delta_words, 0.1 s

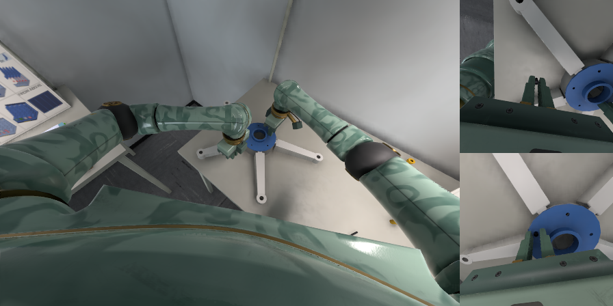R 185 555 396, 1 100 0, -67 1 -74, 16. L 13 526 268, 1 100 0, 66 0 75, 8. Base. Camera 618, 0 89 46, 100 0 0

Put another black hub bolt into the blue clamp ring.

R right 0 tipaway 0 close 13 L right 0 close 8 B500500500
